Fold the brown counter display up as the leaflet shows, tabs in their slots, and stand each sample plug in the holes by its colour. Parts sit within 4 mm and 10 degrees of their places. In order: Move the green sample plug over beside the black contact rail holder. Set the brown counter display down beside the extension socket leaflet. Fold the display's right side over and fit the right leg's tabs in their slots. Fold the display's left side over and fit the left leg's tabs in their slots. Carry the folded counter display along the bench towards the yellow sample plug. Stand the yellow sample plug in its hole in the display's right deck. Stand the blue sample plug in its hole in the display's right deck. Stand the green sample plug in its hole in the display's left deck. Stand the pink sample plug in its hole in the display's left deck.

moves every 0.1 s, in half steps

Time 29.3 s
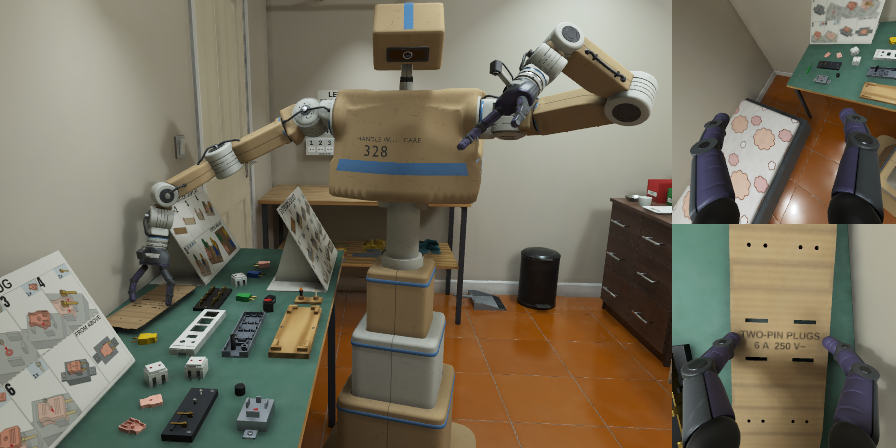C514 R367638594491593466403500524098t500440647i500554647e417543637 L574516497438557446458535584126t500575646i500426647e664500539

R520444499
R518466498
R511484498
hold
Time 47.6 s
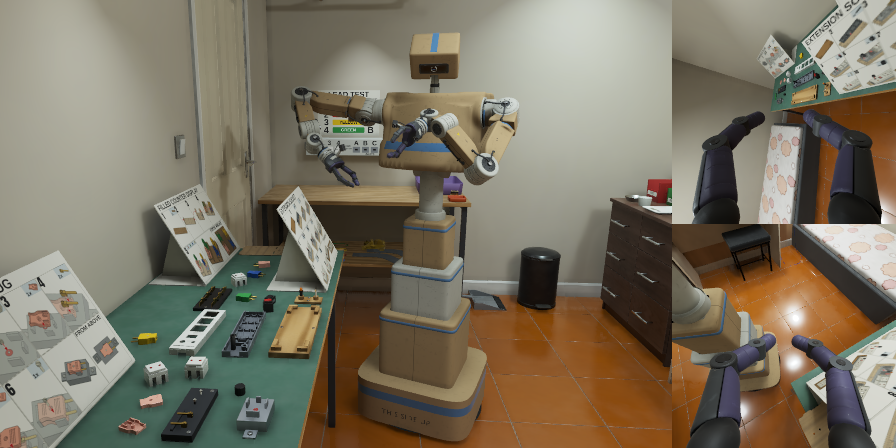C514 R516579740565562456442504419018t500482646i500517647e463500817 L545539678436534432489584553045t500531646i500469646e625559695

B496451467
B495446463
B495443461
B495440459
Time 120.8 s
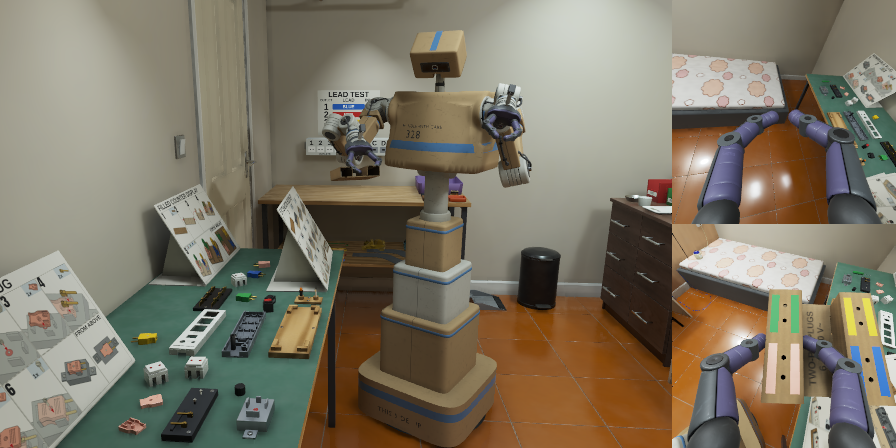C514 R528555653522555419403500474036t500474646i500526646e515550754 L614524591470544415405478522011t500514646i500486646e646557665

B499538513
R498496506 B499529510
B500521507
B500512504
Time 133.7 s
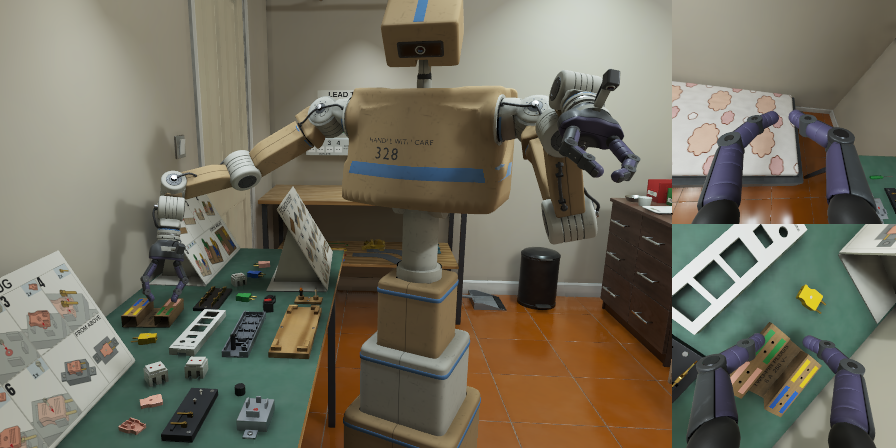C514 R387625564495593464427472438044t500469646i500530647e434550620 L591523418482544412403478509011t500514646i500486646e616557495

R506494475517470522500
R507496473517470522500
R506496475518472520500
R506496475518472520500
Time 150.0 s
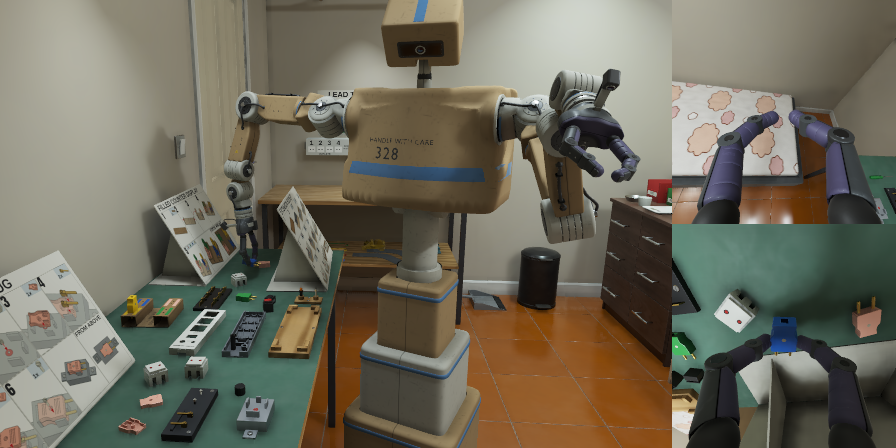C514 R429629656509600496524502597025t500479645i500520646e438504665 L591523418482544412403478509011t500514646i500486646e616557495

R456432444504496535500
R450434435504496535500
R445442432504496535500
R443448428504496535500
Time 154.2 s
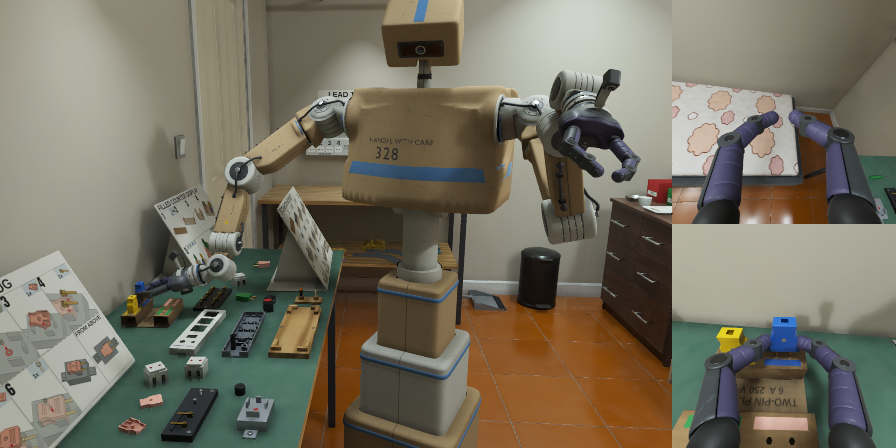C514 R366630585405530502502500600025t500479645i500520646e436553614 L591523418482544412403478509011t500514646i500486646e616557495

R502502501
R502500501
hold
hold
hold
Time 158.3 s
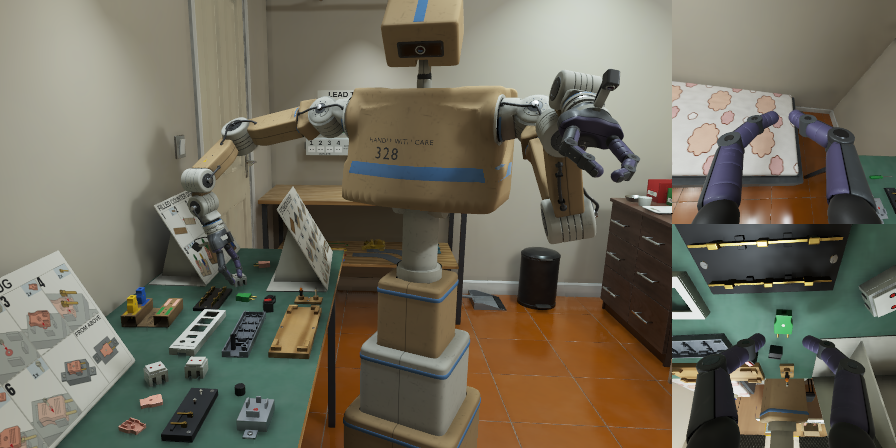C514 R426629610538592494517500599044t500470646i500530646e429527645 L591523418482544412403478509011t500514646i500486646e616557495

R509506501498502486500
R506500502499500494500
hold
hold
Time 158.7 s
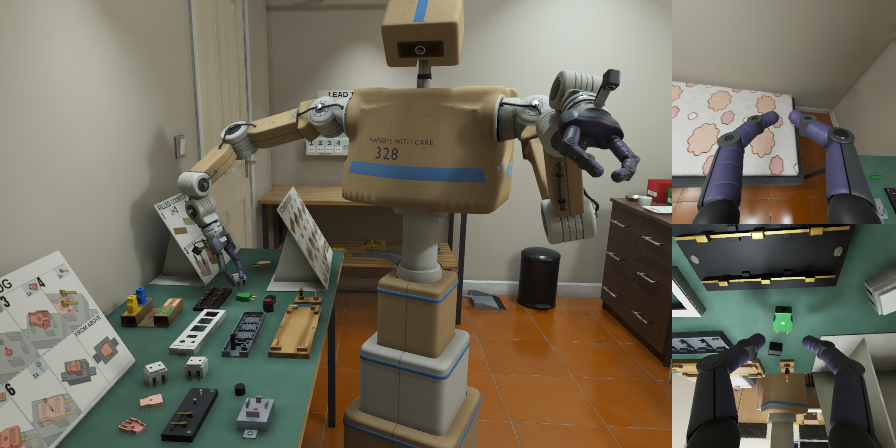C514 R427629610542590493517500599044t500470646i500530646e429530642 L591523418482544412403478509011t500514646i500486646e616557495

R513516499
R521536498
R524542497
R522536496
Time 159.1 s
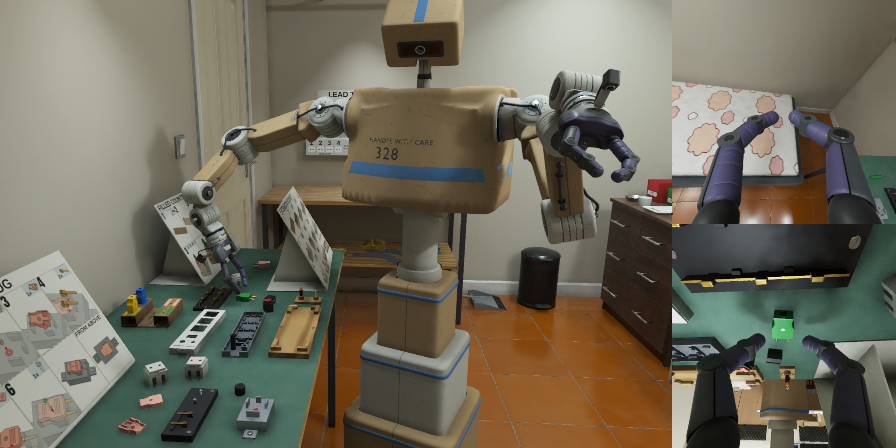C514 R430636610542590493517500599044t500470646i500530646e429533641 L591523418482544412403478509011t500514646i500486646e616557495

R520534497
R516528499t500505500i500494500
R512516501t500511500i500488500
Rt500508500i500492500
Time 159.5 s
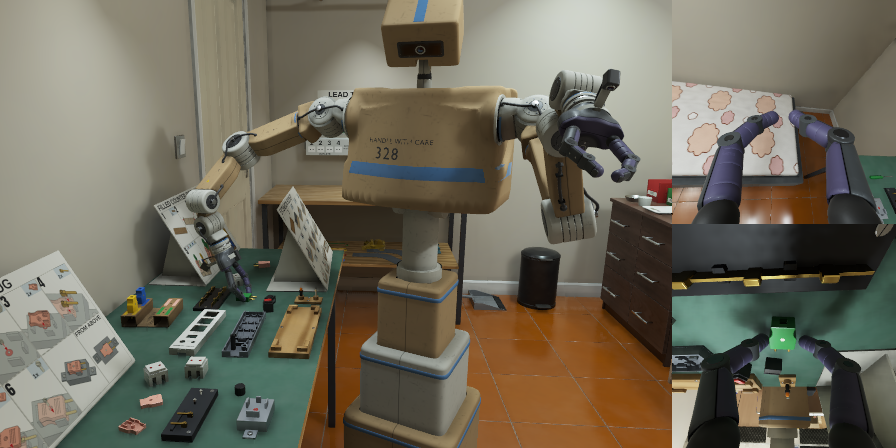C514 R433642609542590493517500599030t500477646i500523647e430537640 L591523418482544412403478509011t500514646i500486646e616557495

R503498500t500505499i500491498
Rt500512496i500481493
Rt500519492i500471487
R502494501500500503500t500521492i500471487
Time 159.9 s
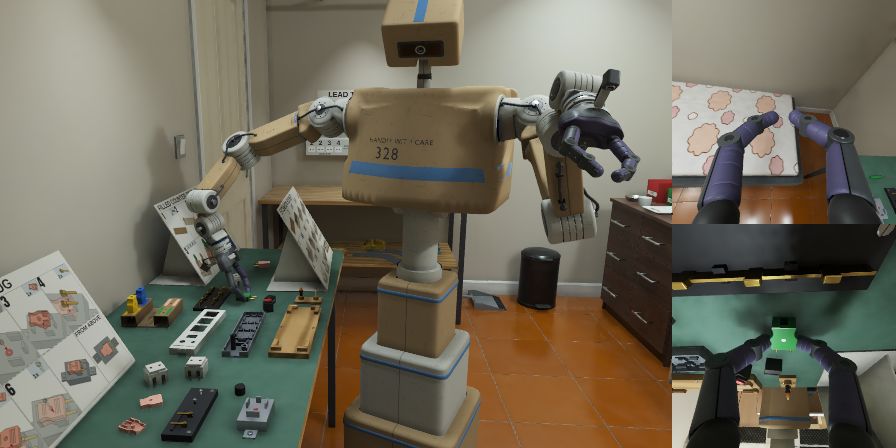C514 R433642609542591493517500599025t500478645i500520646e430537640 L591523418482544412403478509011t500514646i500486646e616557495

R495474497500500510500t500521491i500470486
R487452491502500518500
R471444482503498527500
R452446471503498534500t500520492
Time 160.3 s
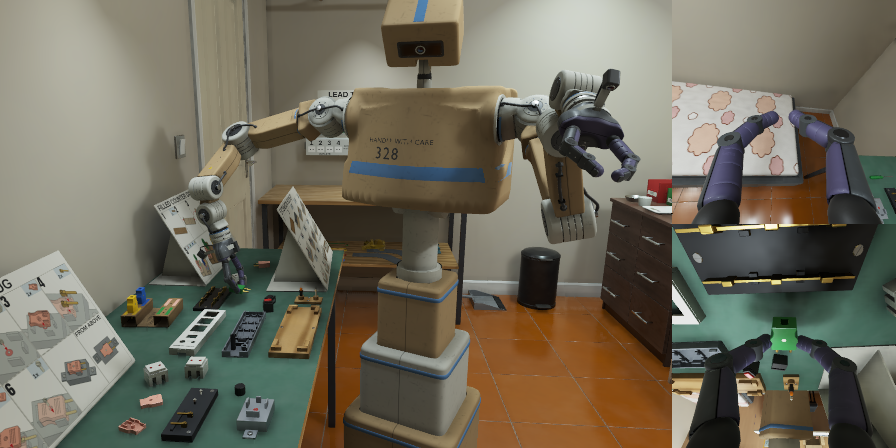C514 R429635607530595494516501599025t500479645i500520646e429530644 L591523418482544412403478509011t500514646i500486646e616557495

R436450462503498537500
R426450455505496538500
R423454450505496538500
R421456446503496537500
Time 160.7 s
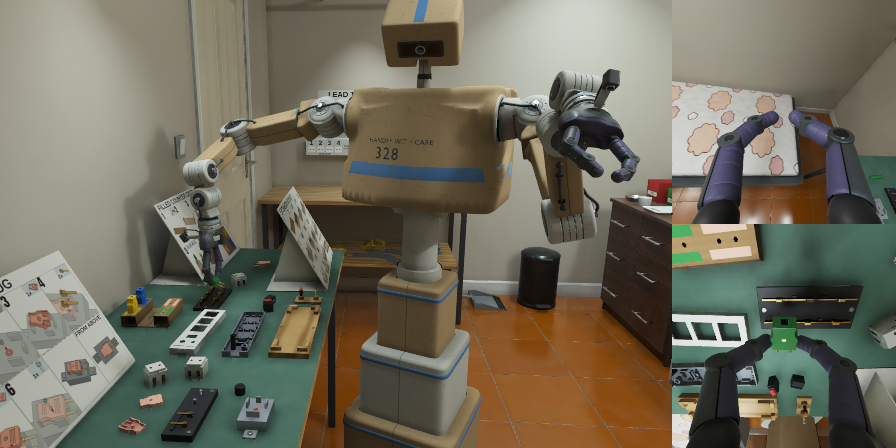C514 R411624597501600498513502599025t500479645i500520646e428527642 L591523418482544412403478509011t500514646i500486646e616557495

R419460445503498537500
R422464444504498540500
R427470443504498540500
R435476444504496540500
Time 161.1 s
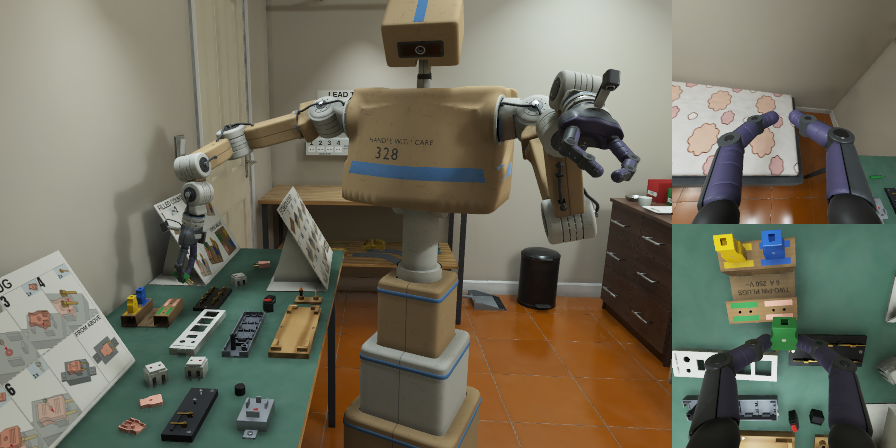C514 R395618586478597500511503599025t500479645i500520646e427530634 L591523418482544412403478509011t500514646i500486646e616557495

R444482448504496542500
R455488453504496542500
R469496458503498541500
R481504464504498540500
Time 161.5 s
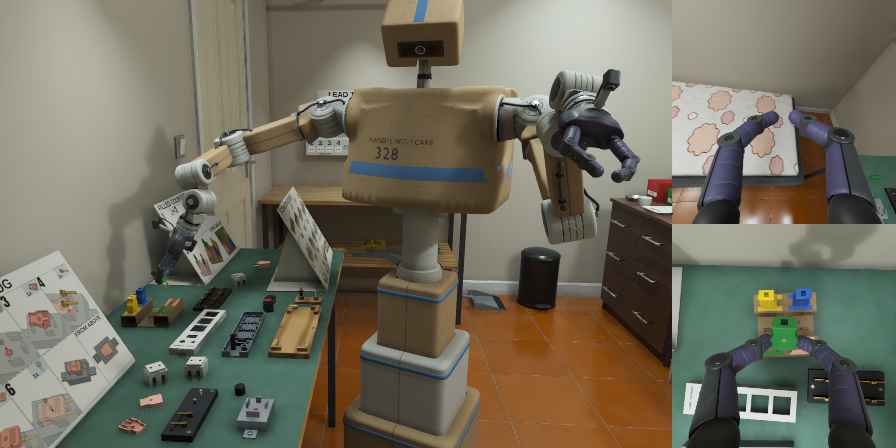C514 R383616575448585502508503600025t500479645i500520646e427534625 L591523418482544412403478509011t500514646i500486646e616557495

R492512470504496540500
R503518475504496540500
R514524480504496542500
R521530488504496542500
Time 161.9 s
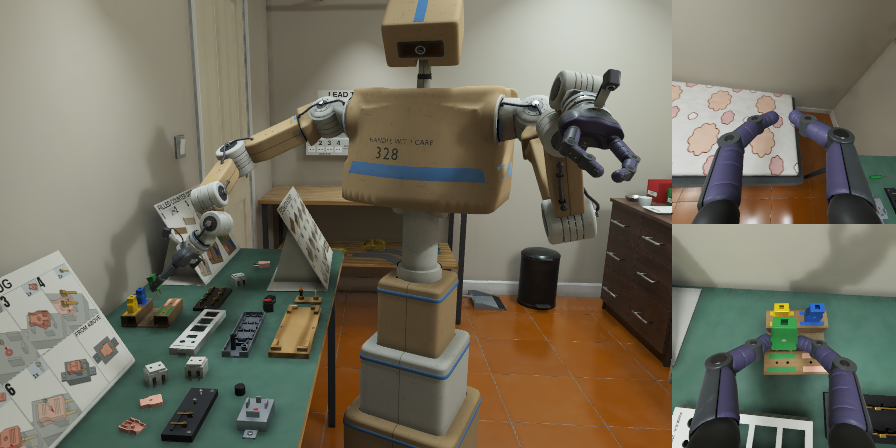C514 R382619570429570503505502600025t500479645i500520646e429541620 L591523418482544412403478509011t500514646i500486646e616557495

R525534496504496540500
R526536499502498538500
R523532502503498534500
R518524503502498528500
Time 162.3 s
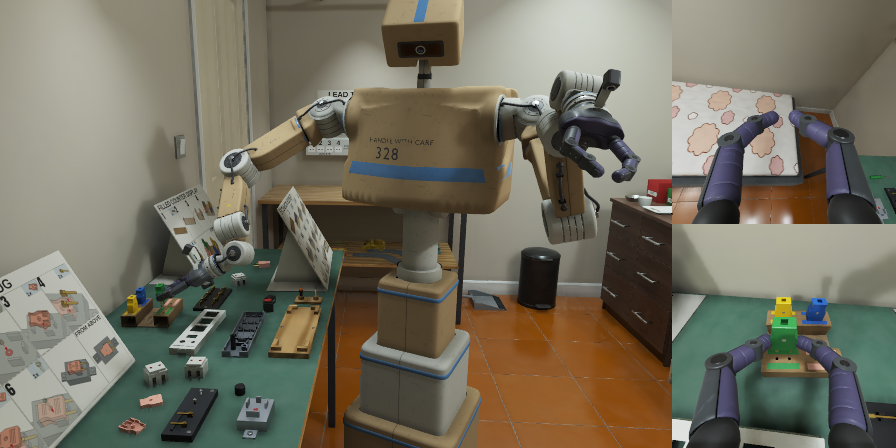C514 R387626569411546503503500600025t500479645i500520646e433548612 L591523418482544412403478509011t500514646i500486646e616557495

R510510503501498516500
R506502502
hold
hold
R504502501498498499500
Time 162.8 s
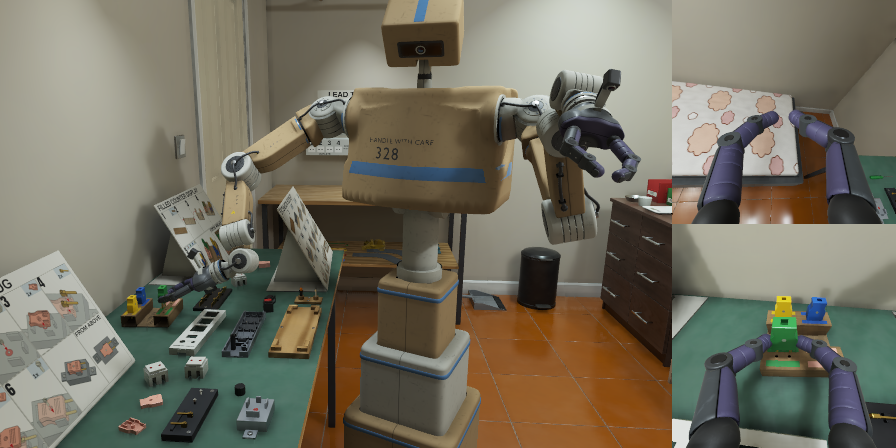C514 R387627569409542503503500600025t500479645i500520646e435550609 L591523418482544412403478509011t500514646i500486646e616557495

R504508501497498498500
R504508501
R503506500
R502502501
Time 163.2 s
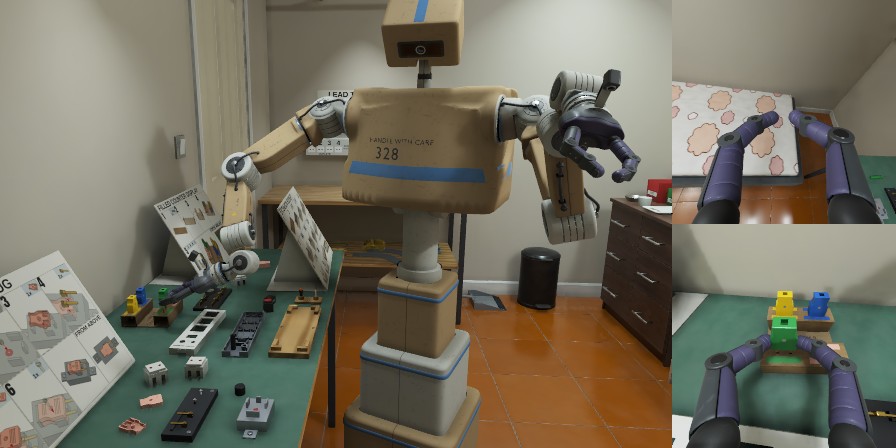C514 R388629569410543501502501600025t500479645i500520646e435550608 L591523418482544412403478509011t500514646i500486646e616557495

R501500506
R502500504
R503502500
R501502498
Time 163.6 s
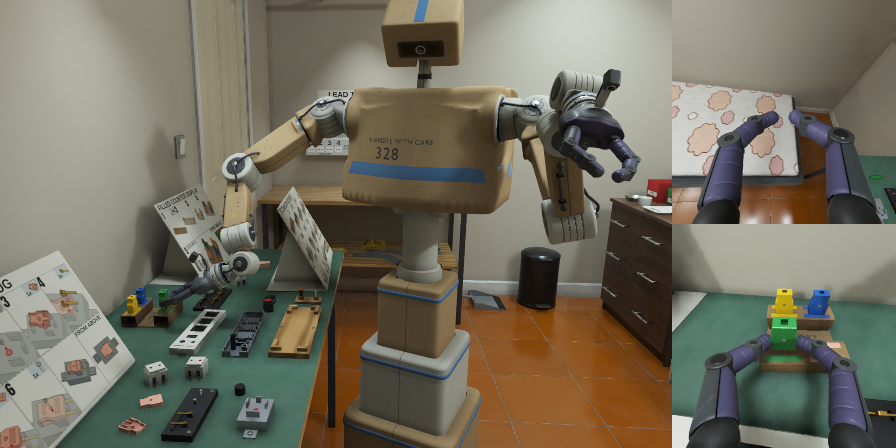C514 R388630569410543501502501600025t500479645i500520646e436550608 L591523418482544412403478509011t500514646i500486646e616557495

R502502501
hold
hold
hold
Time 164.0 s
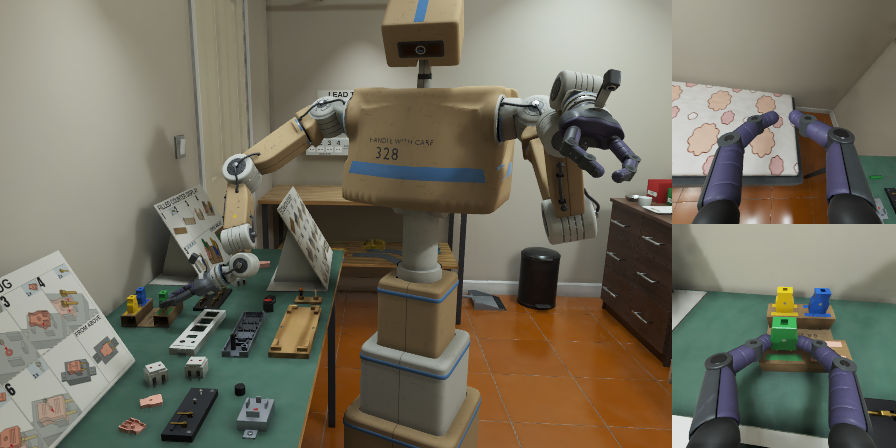C514 R388631569410543501502501600025t500479645i500520646e436551608 L591523418482544412403478509011t500514646i500486646e616557495

R502508501
R502518501
R502516501
R502506501t500516494i500477491
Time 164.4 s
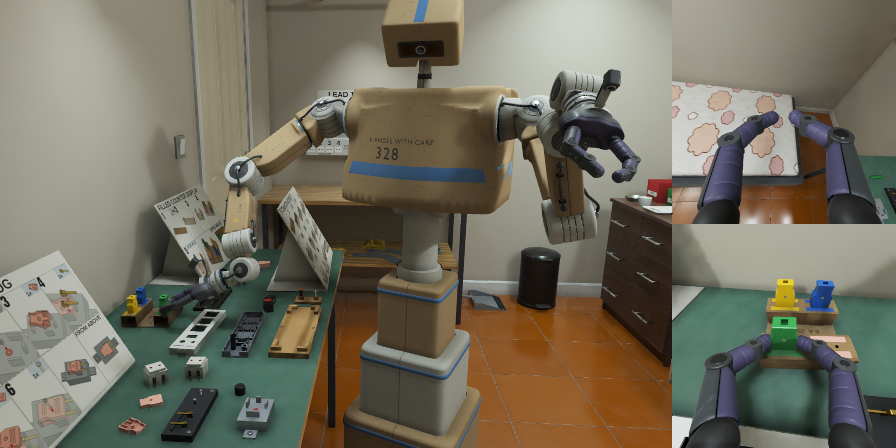C514 R388634569410543501502501600025t500479645i500520646e437552606 L591523418482544412403478509011t500514646i500486646e616557495

Rt500505499i500492498
Rt500499500i500501500
R500496503t500497500i500503500
R503494502t500496500i500503500
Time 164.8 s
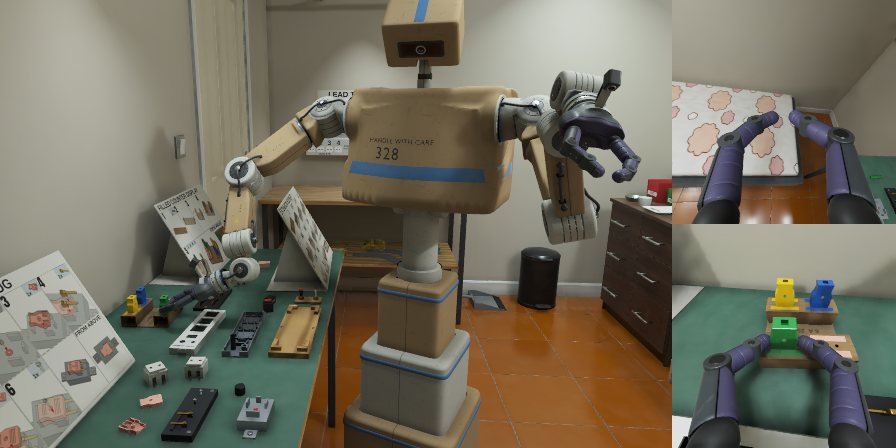C514 R388634569410543501502501600030t500476645i500523646e437553606 L591523418482544412403478509011t500514646i500486646e616557495

R513488502
R525482503t500499500i500502500
R533466509500500490500t500499500i500502500
R531452522499502477500t500499500i500502500
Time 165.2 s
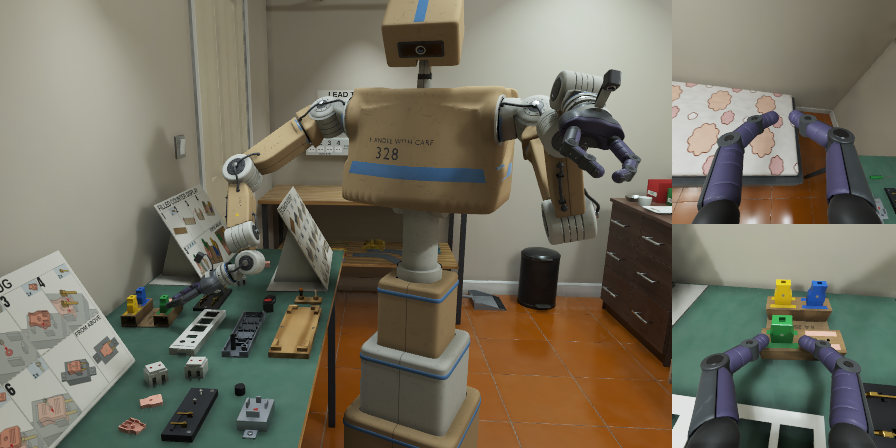C514 R393630570412548501502501600035t500474646i500525646e436551610 L591523418482544412403478509011t500514646i500486646e616557495

R519450553499502467500t500498500i500502500
R505458582498500464500t500496500i500504500
R498464599499500463500i500504500
R497468608499502463500
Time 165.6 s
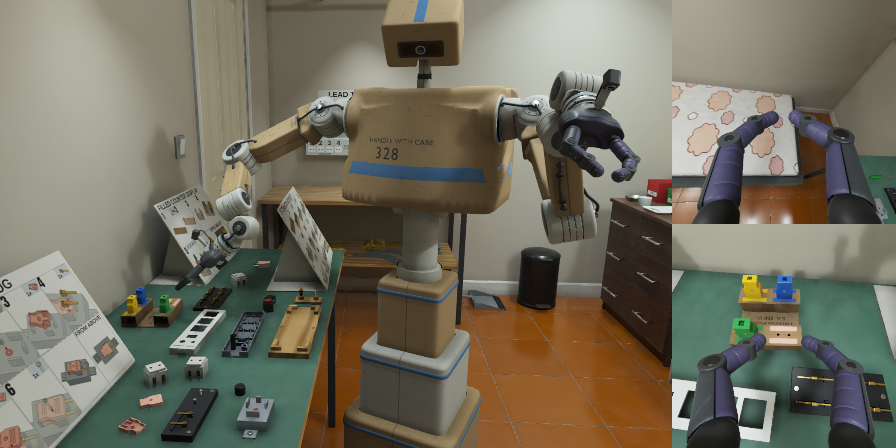C514 R395622587427569501503502600042t500470646i500529646e431543633 L591523418482544412403478509011t500514646i500486646e616557495

R500476610497510466500
R504484611496518468500
R508490606495526472500
R510492600493532478500
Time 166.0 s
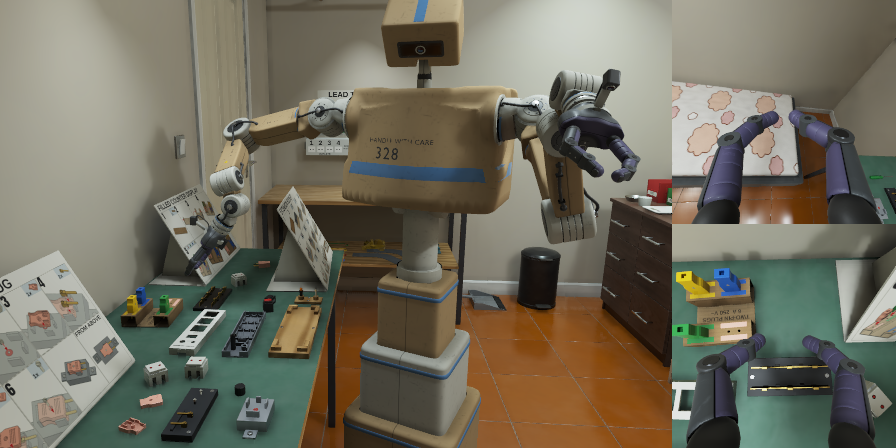C514 R396620609444582507517503599043t500470646i500530646e430527647 L591523418482544412403478509011t500514646i500486646e616557495

R512496594492536480500
R515498586493536483500
R514500581495538487500
R513500575495538489500
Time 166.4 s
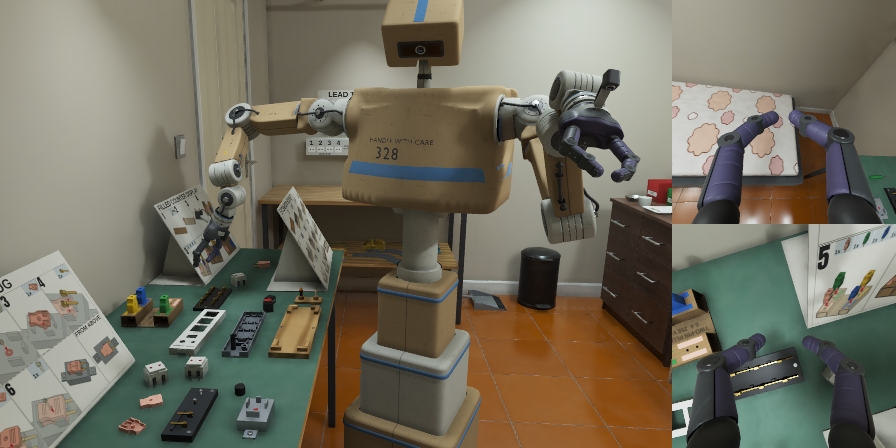C514 R399621627456588516543505590043t500470646i500530646e430517653 L591523418482544412403478509011t500514646i500486646e616557495

R512502573494538491500
R513502568494536491500
R516502568494536491500
R516502568493538493500
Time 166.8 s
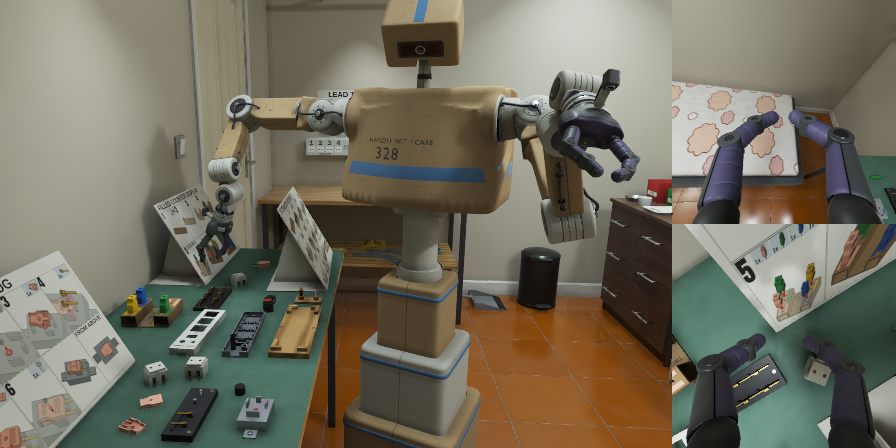C514 R402622641467592522565505576043t500470646i500530646e431510655 L591523418482544412403478509011t500514646i500486646e616557495

R517502569493538493500
R522504569493538493500
R527504573491538491500
R532504572490536490500
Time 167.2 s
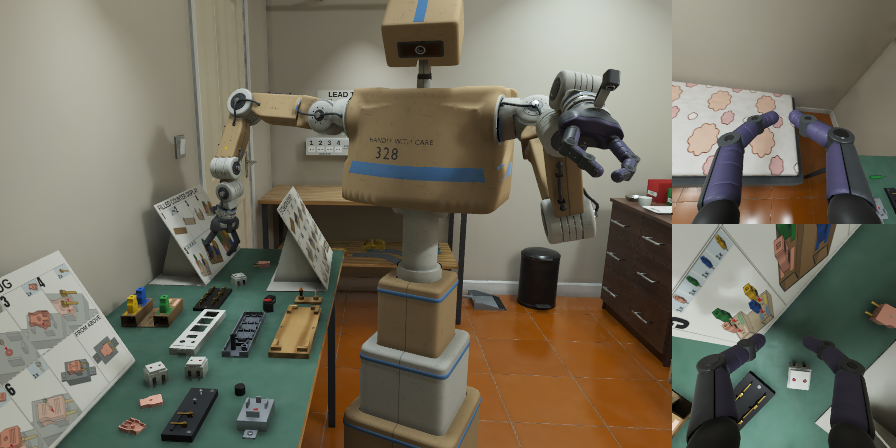C514 R406623656479595524584505555043t500470646i500530646e432505656 L591523418482544412403478509011t500514646i500486646e616557495

R539504577490536490500
R546506580488534489500e509482511
R556508584484532488500e510490514
R564508582479528488500
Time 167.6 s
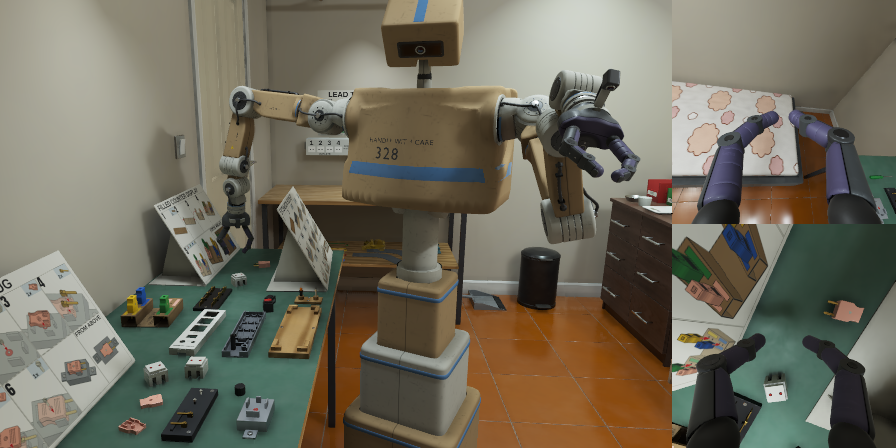C514 R417626672492598518595502532043t500470646i500530646e434502658 L591523418482544412403478509011t500514646i500486646e616557495

R574508582478524489500
R580508574477518491500
R578506560477510494500
R562502544481512496500
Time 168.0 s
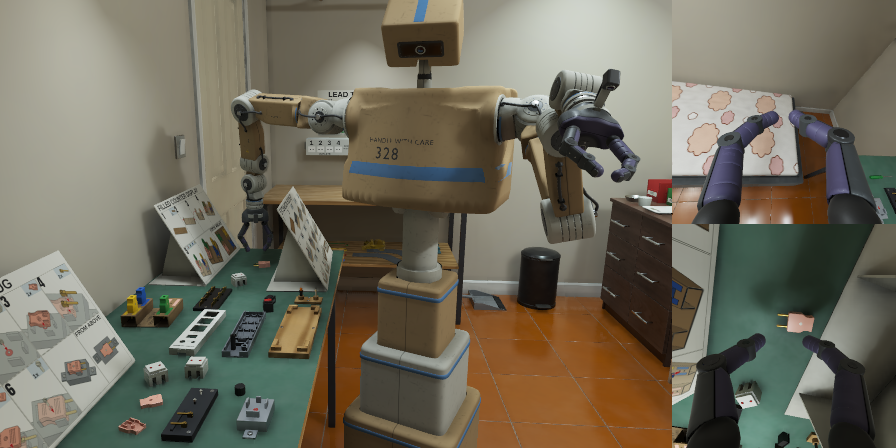C514 R432628686499600504598500521043t500470646i500530646e434505660 L591523418482544412403478509011t500514646i500486646e616557495

R537500524488546499500
R514500508496586499500
R503498500497610500500
R501498498499614502500
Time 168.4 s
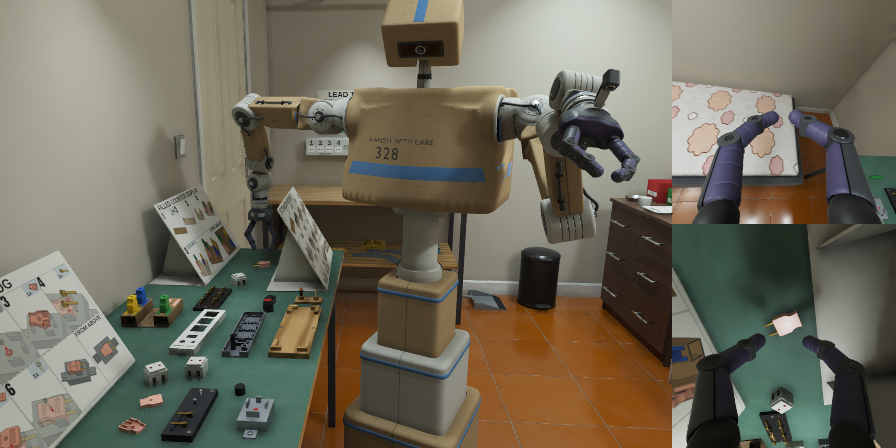C514 R435628688500600500593500462043t500470646i500530646e435509660 L591523418482544412403478509011t500514646i500486646e616557495

R503498500500616500500
R503496502500618500500
R502496501500614500500
R500498500500608500500
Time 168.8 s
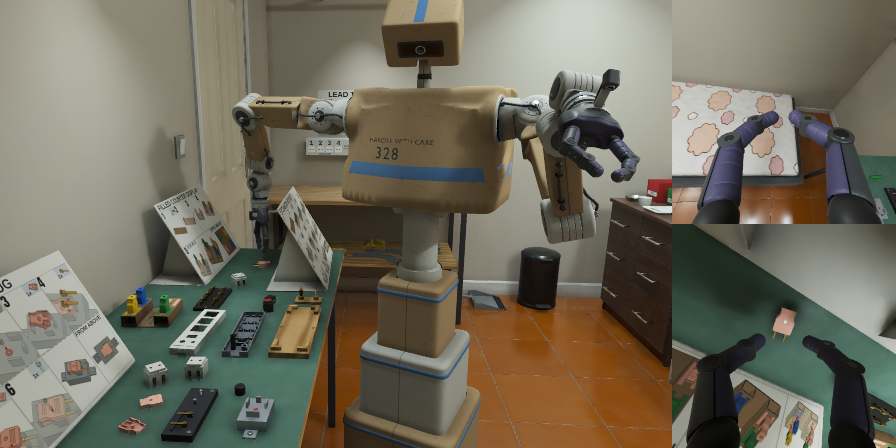C514 R435628688500600500534500406043t500470646i500530646e435509661 L591523418482544412403478509011t500514646i500486646e616557495

R502498501500568500500
R502498501500526500500
hold
R503496500500500500500
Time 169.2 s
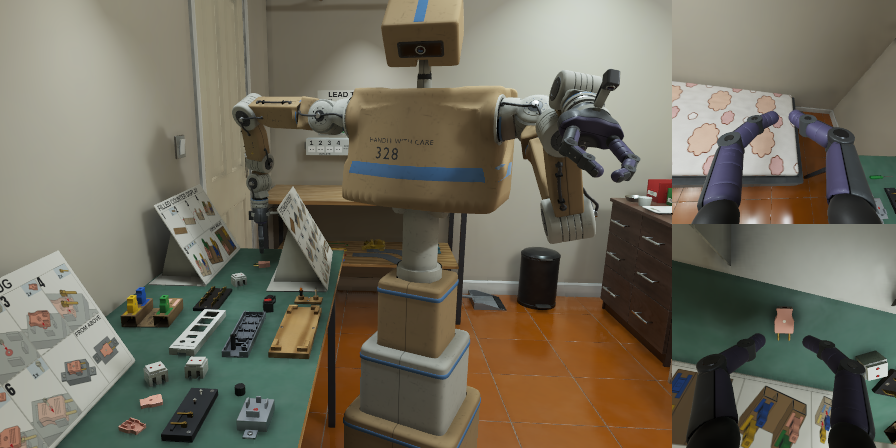C514 R435628688500600500514500401043t500470646i500530646e435509661 L591523418482544412403478509011t500514646i500486646e616557495

hold
hold
R502520501
R500540500
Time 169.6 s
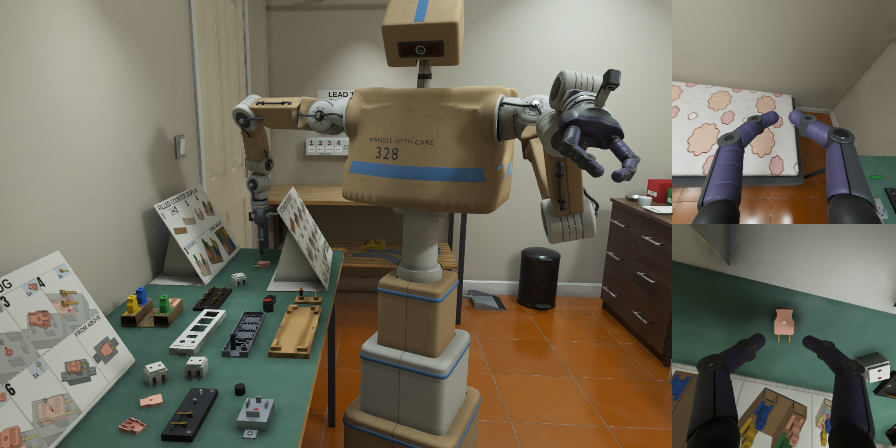C514 R435631688501600500514500401043t500470646i500530646e435510661 L591523418482544412403478509011t500514646i500486646e616557495

R501550498
R502544501
R503538502
R502530501t500505500i500494500
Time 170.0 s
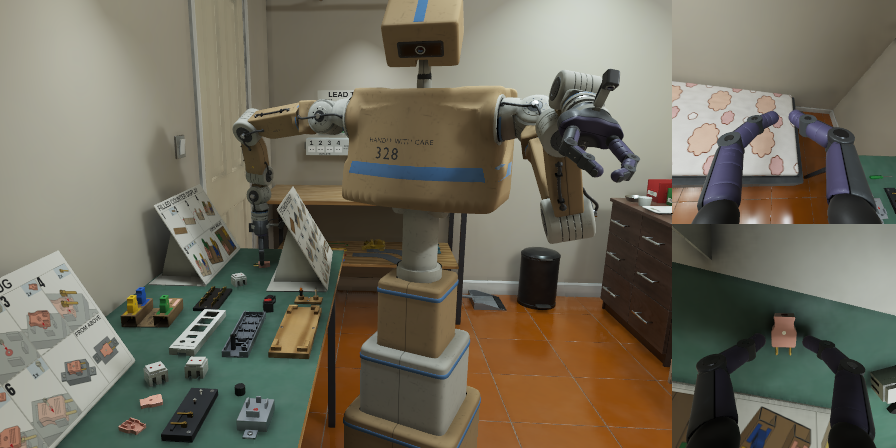C514 R434640688501600500515500401043t500470646i500530646e435521660 L591523418482544412403478509011t500514646i500486646e616557495

R503518500t500511500i500488500
R502506501t500505500i500495500
Rt500505499i500491498
Rt500512496i500481493
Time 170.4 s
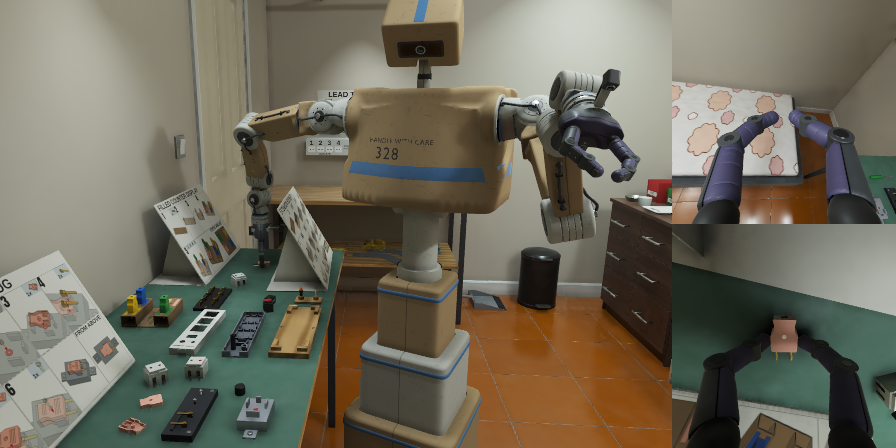C514 R434642688501600500514500401028t500477645i500522646e435524659 L591523418482544412403478509011t500514646i500486646e616557495

Rt500520492i500471487
R504496501t500520492i500472487
R504490501t500521492i500471487
R502484501500492500500
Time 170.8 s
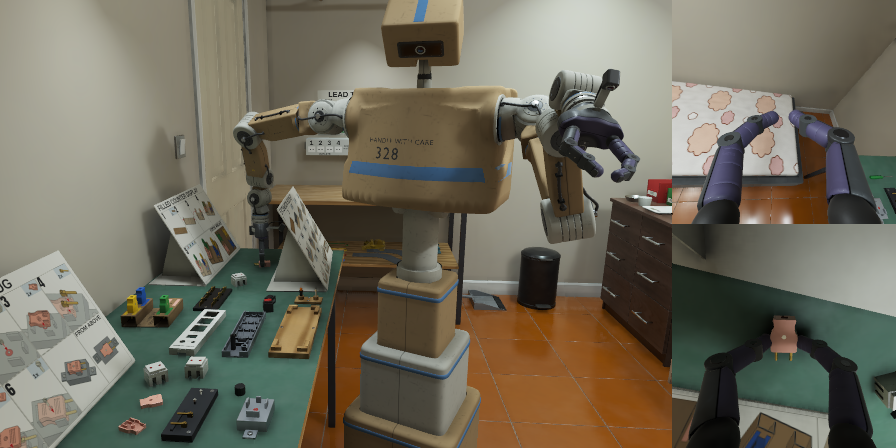C514 R435641688500600500515500401025t500479645i500520645e435523659 L591523418482544412403478509011t500514646i500486646e616557495

R502486501500454500500
R502492501500414500500
R502496501499390502500
R502496501499386502500
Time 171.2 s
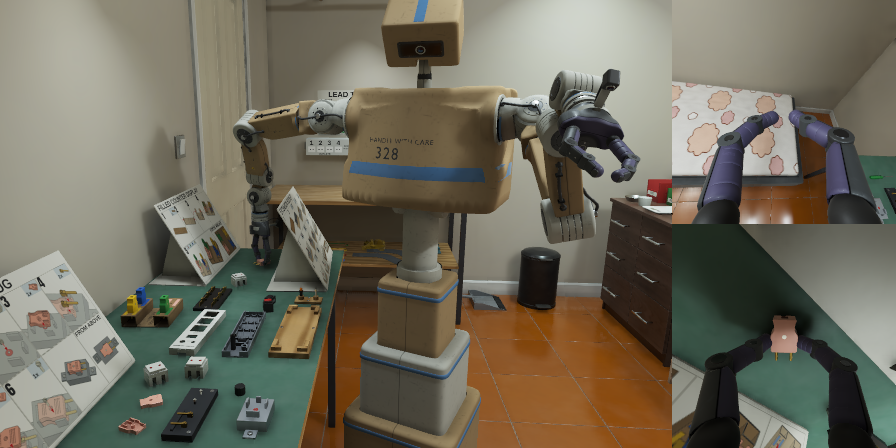C514 R434640688500600500569500428025t500479645i500520646e435522660 L591523418482544412403478509011t500514646i500486646e616557495

R504498501500384500500
R503498500500386500500
R503498500500384500500
R502496501500386500500
